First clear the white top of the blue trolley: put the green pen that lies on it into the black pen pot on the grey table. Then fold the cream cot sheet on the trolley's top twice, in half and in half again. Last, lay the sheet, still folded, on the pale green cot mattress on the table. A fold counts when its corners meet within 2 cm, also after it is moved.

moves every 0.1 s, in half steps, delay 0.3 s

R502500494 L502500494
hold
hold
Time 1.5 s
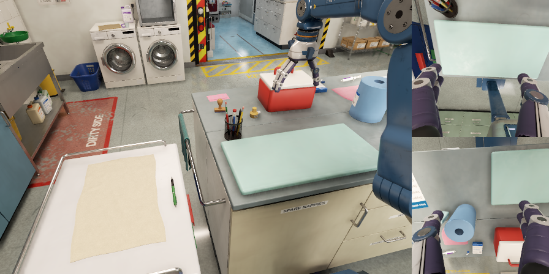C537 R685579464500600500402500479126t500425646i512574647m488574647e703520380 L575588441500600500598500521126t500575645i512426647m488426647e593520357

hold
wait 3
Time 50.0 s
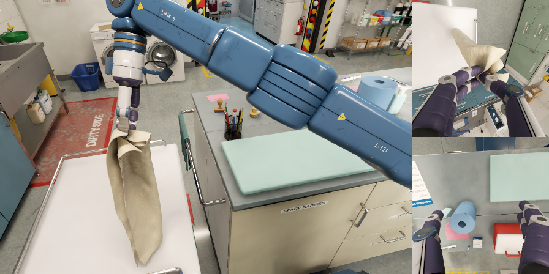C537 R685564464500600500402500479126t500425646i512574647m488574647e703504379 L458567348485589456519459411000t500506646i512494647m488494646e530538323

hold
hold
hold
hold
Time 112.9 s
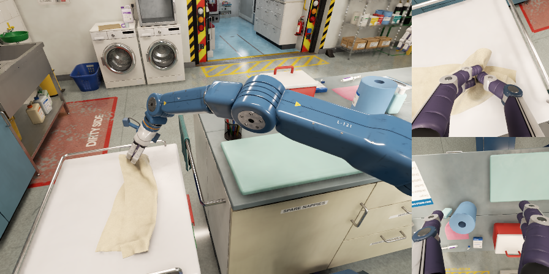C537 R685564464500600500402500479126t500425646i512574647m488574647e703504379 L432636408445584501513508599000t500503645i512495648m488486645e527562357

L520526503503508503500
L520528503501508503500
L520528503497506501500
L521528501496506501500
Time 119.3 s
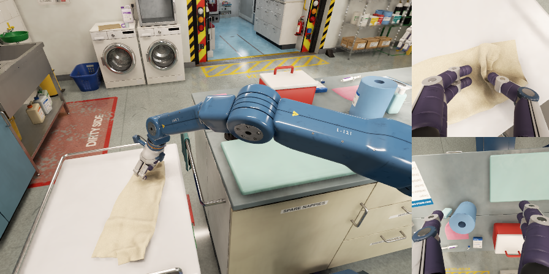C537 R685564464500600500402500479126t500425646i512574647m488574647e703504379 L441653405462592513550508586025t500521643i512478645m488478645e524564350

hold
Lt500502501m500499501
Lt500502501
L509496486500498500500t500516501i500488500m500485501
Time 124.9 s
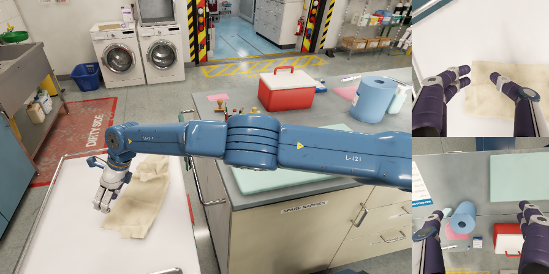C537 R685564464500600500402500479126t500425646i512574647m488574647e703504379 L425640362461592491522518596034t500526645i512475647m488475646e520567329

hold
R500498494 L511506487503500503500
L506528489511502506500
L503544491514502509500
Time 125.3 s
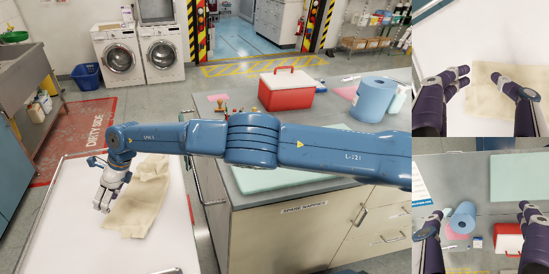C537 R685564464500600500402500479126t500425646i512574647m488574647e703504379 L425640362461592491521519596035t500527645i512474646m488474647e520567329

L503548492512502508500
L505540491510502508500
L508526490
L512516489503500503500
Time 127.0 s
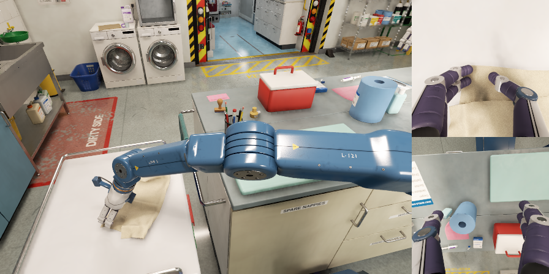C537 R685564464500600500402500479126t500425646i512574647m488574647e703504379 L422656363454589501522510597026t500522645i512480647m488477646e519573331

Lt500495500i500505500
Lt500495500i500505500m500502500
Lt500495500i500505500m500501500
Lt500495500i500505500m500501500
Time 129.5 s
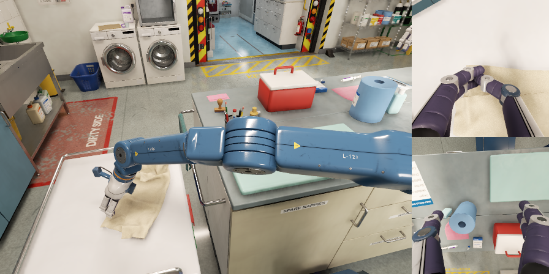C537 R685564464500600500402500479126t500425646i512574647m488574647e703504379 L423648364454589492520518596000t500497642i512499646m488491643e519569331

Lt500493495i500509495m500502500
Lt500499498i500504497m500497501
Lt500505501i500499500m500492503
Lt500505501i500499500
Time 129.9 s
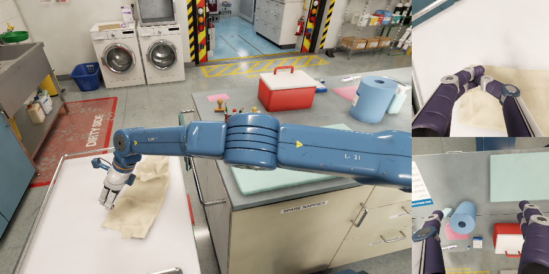C537 R685564464500600500402500479126t500425646i512574647m488574647e703504379 L424643364455589490519521596000t500497642i512499646m488491643e520567330

L515490486t500505501
hold
L515492486i500499500
L515492488
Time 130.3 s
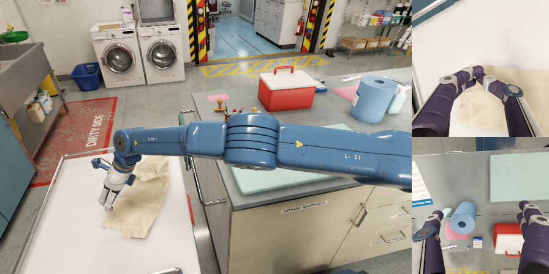C537 R685564464500600500402500479126t500425646i512574647m488574647e703504379 L424643364455589490519521596000t500501643i512497646m488485646e520567330

Lt500503501i500498501
hold
L513494486t500523502i500483501m500495501
L513498486502500501500t500526502i500476502m500488501
L513502486503500499500t500527502i500478501
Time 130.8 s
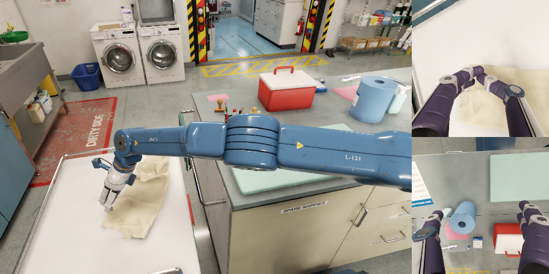C537 R685564464500600500402500479126t500425646i512574647m488574647e703504379 L424643364455589490519521596000t500502642i512498646m488483646e520567329

L513502486504502499500t500515500i500482500
L513502487504502499500t500506500i500490499
L513502487504500499500i500495499
L513500487504500499500
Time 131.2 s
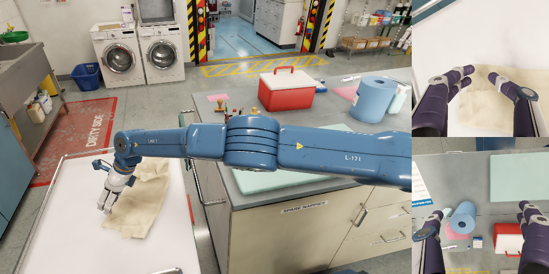C537 R685564464500600500402500479126t500425646i512574647m488574647e703504379 L424645364455589491520520596036t500528645i512477648m488473647e519568329

L515500488504502499500t500499501
L513502487504502499500i500501500
L513502487504500499500
L513502487504500499500t500499500
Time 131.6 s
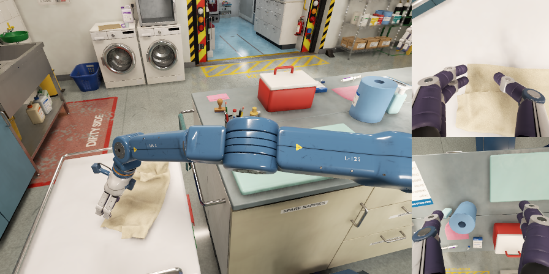C537 R685564464500600500402500479126t500425646i512574647m488574647e703504379 L424647364456590494520517596044t500532645i512470647m488471647e519569329

L513502487504500499500
L513502487504500499500
L513502487
L512506489502500501500
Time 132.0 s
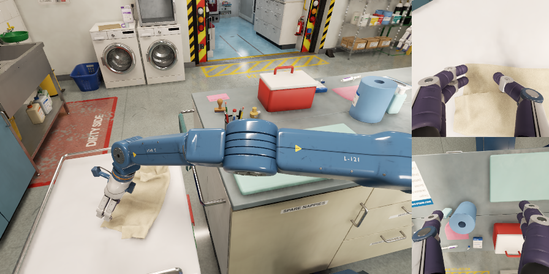C537 R685564464500600500402500479126t500425646i512574647m488574647e703504379 L424649364457590497521514597043t500531645i512470647m488471647e519570329

L511510491502502501500
L512512489
L510512489502500501500
L517508487501494496500
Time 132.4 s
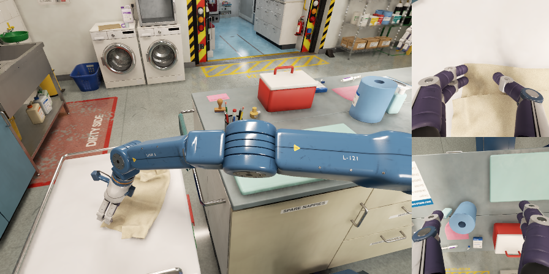C537 R685564464500600500402500479126t500425646i512574647m488574647e703504379 L423652363457590499521511597042t500530645i512471647m488471647e519571330

L531500483499488489500
L542496476499484483500
L547496474500482481500
L545496473500480481500
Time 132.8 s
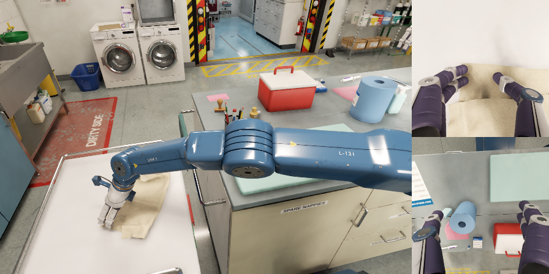C537 R685564464500600500402500479126t500425646i512574647m488574647e703504379 L423656363458591500521510597042t500530645i512471647m488471647e519573333

L545496473499482483500t500501501
L545496473499482483500
L545496473500482481500m500499500
L537496477501486485500
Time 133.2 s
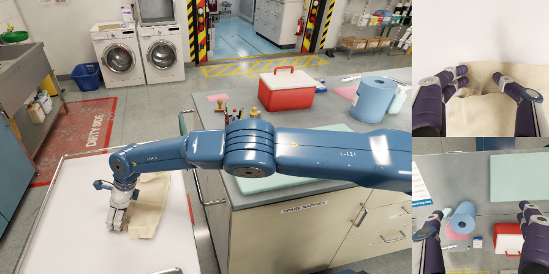C537 R685564464500600500402500479126t500425646i512574647m488574647e703504379 L430656360470595496509507599041t500530645i512471647m488472647e519573332

L527496484
hold
hold
hold
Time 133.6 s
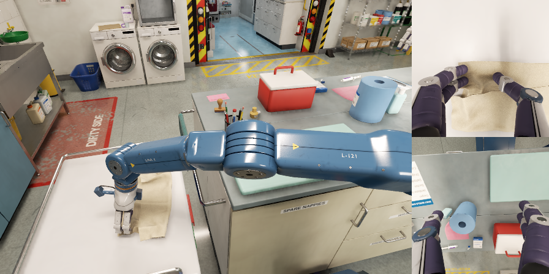C537 R685564464500600500402500479126t500425646i512574647m488574647e703504379 L436656357482598495498505600042t500530645i512471647m488471647e519572330

hold
hold
L523496482497496495500
L530496479499494491500
L533496477499492491500
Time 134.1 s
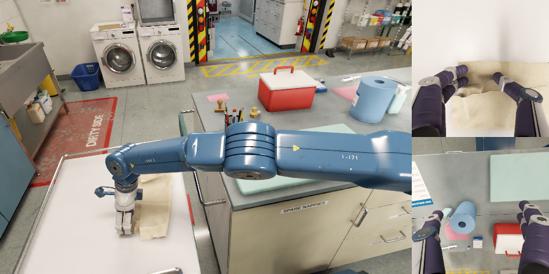C537 R685564464500600500402500479126t500425646i512574647m488574647e703504379 L436656357482598495498505600042t500530646i512471647m488471647e519572330

L533498477499492491500
L527498482
hold
Lt500500501
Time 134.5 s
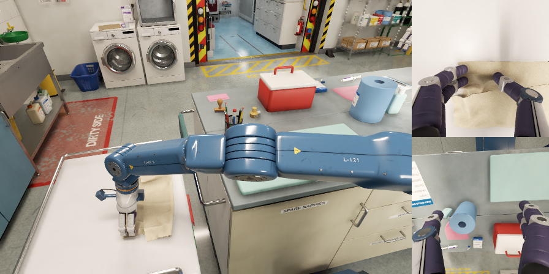C537 R685564464500600500402500479126t500425646i512574647m488574647e703504379 L440656356488599494493505600042t500530646i512471647m488471647e519572328

hold
Lt500495500i500505500m500506500
L515498486t500495500
L514498484496500499500t500494500i500505500
L515498482t500495500i500505500m500506500
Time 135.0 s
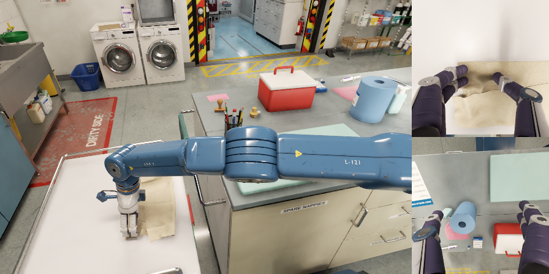C537 R685564464500600500402500479126t500425646i512574647m488574647e703504379 L441656355489599494492505600042t500530646i512471647m488471647e519572327

L514498484496500499500t500495500i500505500m500506500
L514498484497500497500t500495500i500505500m500506500
L514498484495500496500t500495500i500505500m500506500
L515498486494500498500t500496500i500505500m500506500
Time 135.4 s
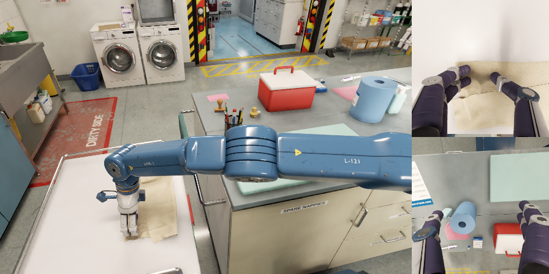C537 R685564464500600500402500479126t500425646i512574647m488574647e703504379 L441656355490599494493506600030t500524645i512477647m488478647e519573327

L513498486494500498500t500496500i500505500m500506500
Lt500496501i500505500m500506500
L515496486496500499500t500497501i500505500m500506500
L515496486t500497501i500505500m500506500
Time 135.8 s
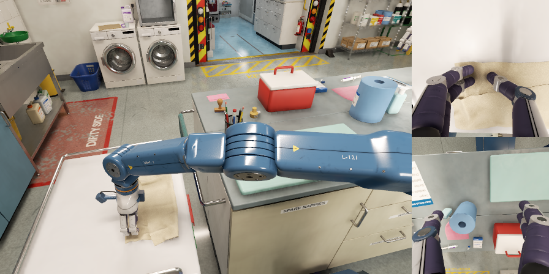C537 R685564464500600500402500479126t500425646i512574647m488574647e703504379 L441656354492599491493508599018t500519645i512482647m488485647e519573331

L514498484t500496501i500505500m500506500
Lt500496501i500505500m500506500
L513496486t500496501i500505500m500506500
L513496486t500496501i500505500m500506500
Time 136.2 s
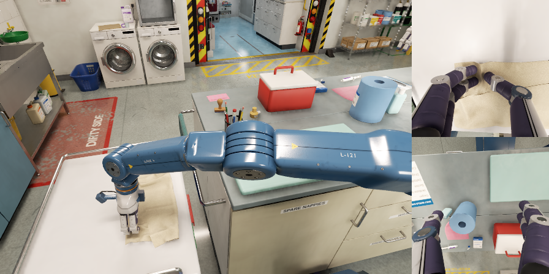C537 R685564464500600500402500479126t500425646i512574647m488574647e703504379 L441656354493599490493510599008t500514645i512487647m488490647e519573331

L513498486t500495500i500506500
Lt500494500i500506500
Lt500499499i500506499
Lt500492496i500506497m500508496
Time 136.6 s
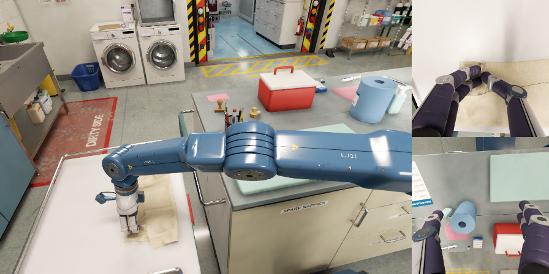C537 R685564464500600500402500479126t500425646i512574647m488574647e703504379 L441656353493599490493510599000t500509646i512493647m488496647e519573330

Lt500485493i500510495m500513494
Lt500480490i500513493m500516492
L514498490
hold
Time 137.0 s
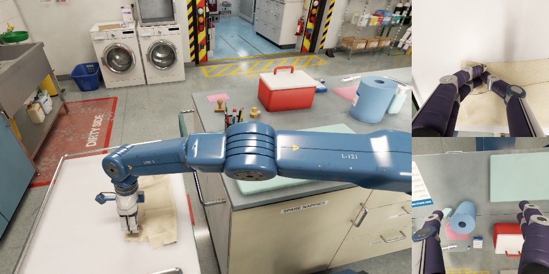C537 R685564464500600500402500479126t500425646i512574647m488574647e703504379 L441656352493599490493510599000t500509646i512496647m488497648e519573330

hold
hold
L502474488492500510500
L491448490487500521500
L482426498487500527500
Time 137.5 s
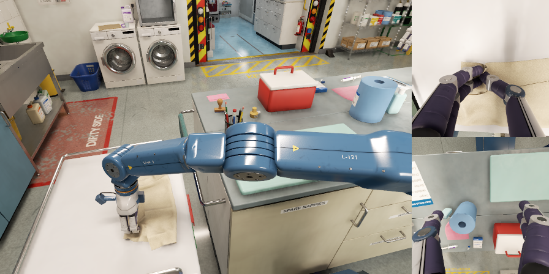C537 R685564464500600500402500479126t500425646i512574647m488574647e703504379 L441656352493599489493510599000t500507646i512496647m488497647e519573330

L479418499489500526500
L478416503494502525500
L478420509498502525500
L477422511504502525500
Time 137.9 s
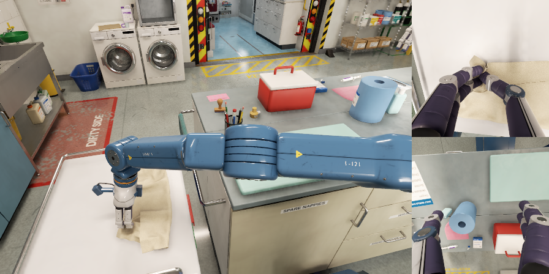C537 R685564464500600500402500479126t500425646i512574647m488574647e703504379 L436647353479596481491517598000t500507646i512497647m488497647e519568326

L478422509507504522500
L485422508510504520500
L490420511510504520500
L495418515509504518500
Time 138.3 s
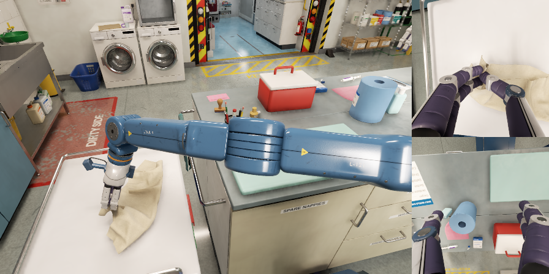C537 R685564464500600500402500479126t500425646i512574647m488574647e703504379 L428632357464591481490517598000t500507646i512497647m488497648e520565325

L497420516508502515500
L498420518509502516500
L499422516512504515500
L500430513513506513500
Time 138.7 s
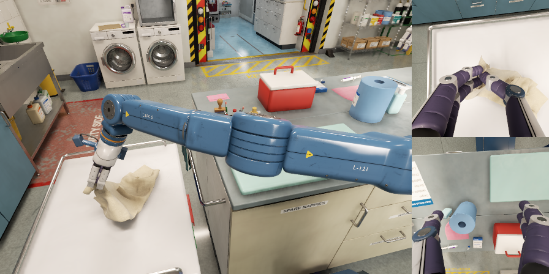C537 R685564464500600500402500479126t500425646i512574647m488574647e703504379 L422616362452587488491509599000t500507646i512497647m488497648e521561323

L503444505513504513500
L507468498
hold
L511498487
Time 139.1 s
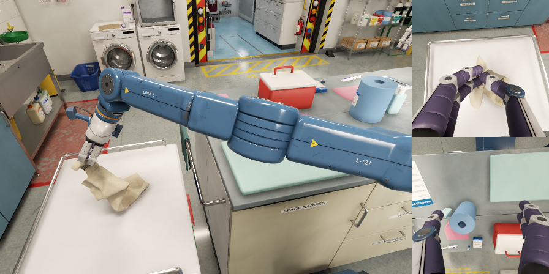C537 R685564464500600500402500479126t500425646i512574647m488574647e703504379 L419600369443582496493500600000t500507646i512497647m488497648e522555324

hold
hold
hold
hold
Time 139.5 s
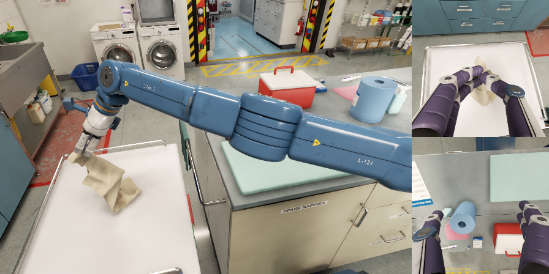C537 R685564464500600500402500479126t500425646i512574647m488574647e703504379 L418596370440580499494497600000t500507646i512497647m488497648e522554324

L513500486
hold
hold
hold
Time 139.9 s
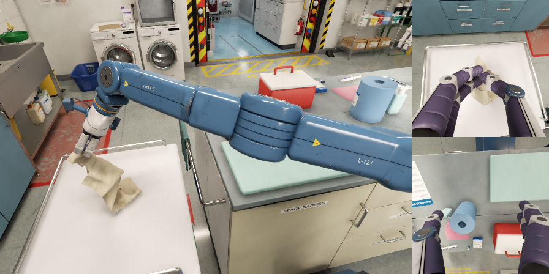C537 R685564464500600500402500479126t500425646i512574647m488574647e703504379 L418596370440580499494497600000t500507646i512497647m488497648e522554324

hold
hold
L516472495501500504500
L520444505499500508500
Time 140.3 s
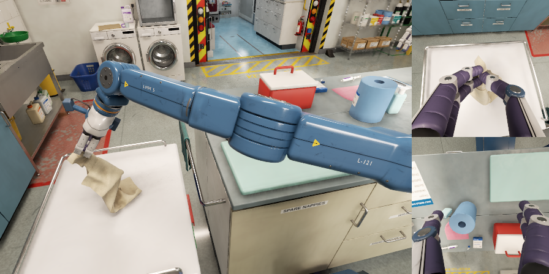C537 R685564464500600500402500479126t500425646i512574647m488574647e703504379 L418597370440580499494497600000t500507646i512497647m488497648e522554324

L523426512499500510500
L524422517499500510500
L524422517497498514500
L522422516497498516500
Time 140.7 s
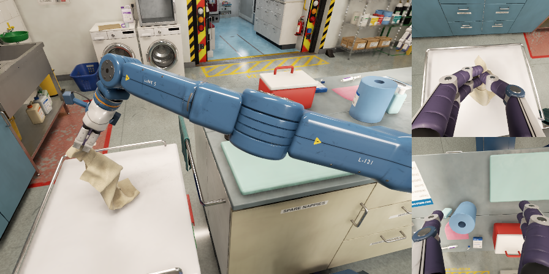C537 R685564464500600500402500479126t500425646i512574647m488574647e703504379 L418589372437578498494497600000t500507646i512497646m488497648e524550325

L520422515499500516500
L520424515501500517500
L519432513506502513500
L516444508510504508500
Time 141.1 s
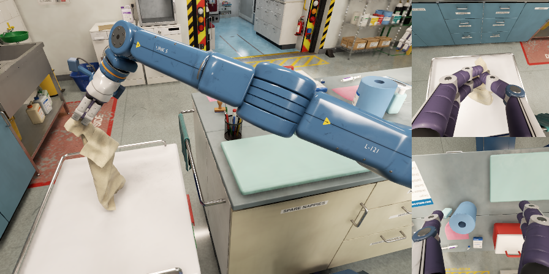C537 R685564464500600500402500479126t500425646i512574647m488574647e703504379 L421574378431572497494499600000t500507646i512497646m488497648e527544328

L511468498
L510490491
hold
hold
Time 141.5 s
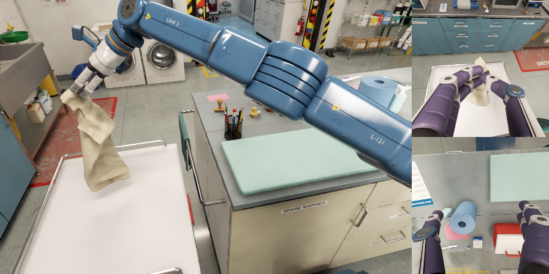C537 R685564464500600500402500479126t500425646i512574647m488574647e703504379 L423558384424565501496494600000t500507646i512497646m488497648e530537330

hold
hold
hold
hold
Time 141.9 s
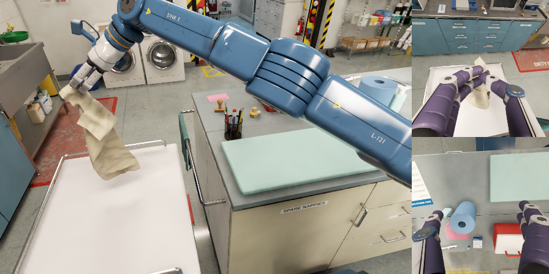C537 R685564464500600500402500479126t500425646i512574647m488574647e703504379 L422558384424565501496494600000t500507646i512497646m488497648e530537330

hold
hold
hold
hold
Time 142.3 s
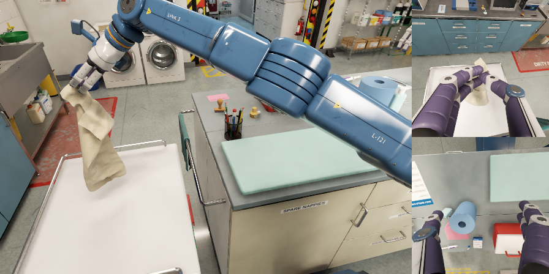C537 R685564464500600500402500479126t500425646i512574647m488574647e703504379 L423558384424565501496494600000t500507646i512497646m488497648e530537330

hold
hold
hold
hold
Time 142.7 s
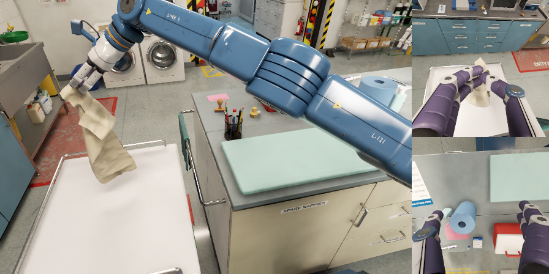C537 R685564464500600500402500479126t500425646i512574647m488574647e703504379 L423558384424565501496494600000t500507646i512497646m488497648e530537330

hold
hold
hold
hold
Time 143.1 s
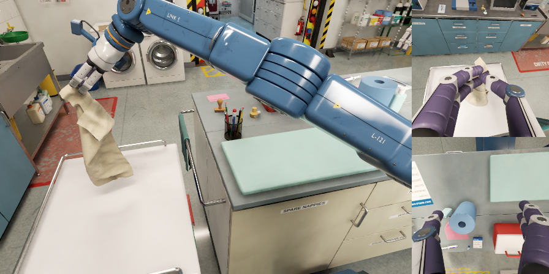C537 R685564464500600500402500479126t500425646i512574647m488574647e703504379 L422558384424565501496494600000t500507646i512497646m488497648e530537330

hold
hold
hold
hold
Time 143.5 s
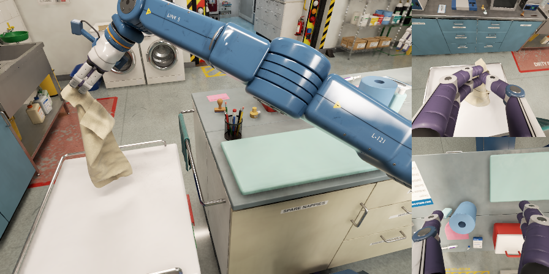C537 R685564464500600500402500479126t500425646i512574647m488574647e703504379 L423558384424565501496494600000t500507646i512497646m488497648e530537330

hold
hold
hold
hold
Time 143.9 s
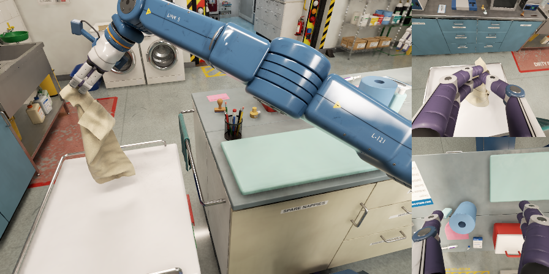C537 R685564464500600500402500479126t500425646i512574647m488574647e703504379 L423558384424565501496494600000t500507646i512497646m488497648e530537330

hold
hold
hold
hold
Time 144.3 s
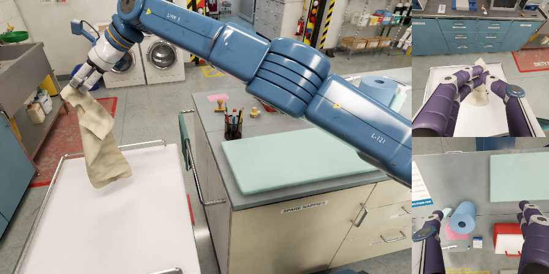C537 R685564464500600500402500479126t500425646i512574647m488574647e703504379 L423558384424565501496494600000t500507646i512497646m488497648e530537330

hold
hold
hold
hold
